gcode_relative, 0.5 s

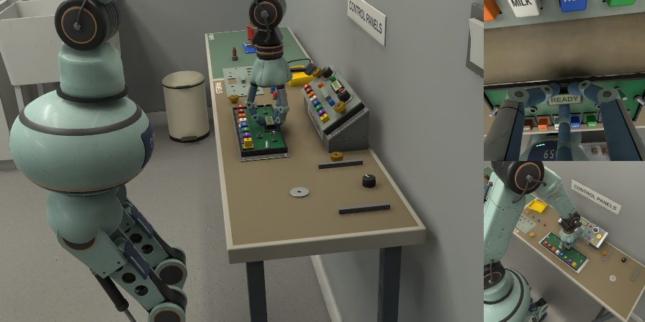R 371 -88 30, -1 0 -100, -58 -82 0, 22, tips 0 -16 145, 14 6 144, -21 12 146. Base. Camera 231 -1361 542, 4 90 -43, 99 -8 -7

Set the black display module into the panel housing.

G91 G1 X0.1 Y0.1 Z-0.9 A0.1 B-0.5 C0.0 S28.2
M100 (thumb) 1.0 -8.1 2.2
M100 (index) 10.6 -2.4 2.0
M100 (middle) -20.1 13.3 8.8
